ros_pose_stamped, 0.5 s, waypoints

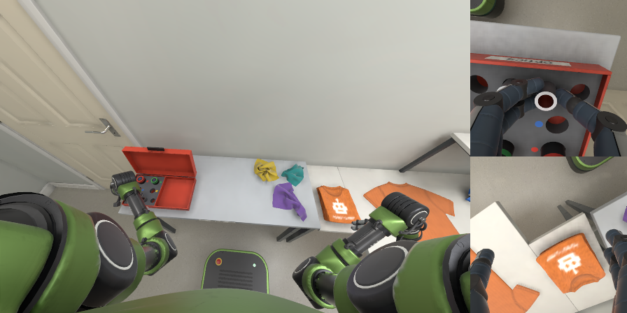R 266 -539 194, 0 0 -100, 42 91 0, 126, tips 0 -75 146, 12 74 147, -12 74 147. L 381 585 44, 0 0 -100, -1 100 0, 13, tips 0 15 145, 12 -14 146, -12 -16 146. Base. Camera 105 6 881, 59 5 -81, 8 -100 0
right_pose: {position: {x: 0.2658, y: -0.5390, z: 0.1943}, orientation: {x: 0.217, y: 0.976, z: 0.001, w: 0.001}}
right_gripper: {position: 0.1261}
right_thumb: {thumb_x: 0.0000, thumb_y: -0.0749, thumb_z: 0.1456}
right_index: {index_x: 0.0115, index_y: 0.0737, index_z: 0.1467}
right_middle: {middle_x: -0.0115, middle_y: 0.0737, middle_z: 0.1467}
left_pose: {position: {x: 0.3814, y: 0.5849, z: 0.0445}, orientation: {x: 0.006, y: -1.000, z: -0.001, w: 0.000}}
left_gripper: {position: 0.0133}
left_thumb: {thumb_x: 0.0000, thumb_y: 0.0153, thumb_z: 0.1451}
left_index: {index_x: 0.0115, index_y: -0.0138, index_z: 0.1465}
left_middle: {middle_x: -0.0115, middle_y: -0.0165, middle_z: 0.1459}
base: {forward: 0.0000, left: 0.0000, turn_left: 0.000}

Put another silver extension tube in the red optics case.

right_pose: {position: {x: 0.2659, y: -0.5390, z: 0.1943}, orientation: {x: 0.217, y: 0.976, z: 0.001, w: 0.001}}
right_middle: {middle_x: -0.0115, middle_y: 0.0736, middle_z: 0.1468}
left_pose: {position: {x: 0.3814, y: 0.5850, z: 0.0438}, orientation: {x: 0.006, y: -1.000, z: -0.001, w: 0.000}}
left_gripper: {position: 0.0232}
left_thumb: {thumb_x: 0.0000, thumb_y: 0.0196, thumb_z: 0.1455}
left_index: {index_x: 0.0115, index_y: -0.0195, index_z: 0.1468}
left_middle: {middle_x: -0.0115, middle_y: -0.0219, middle_z: 0.1462}
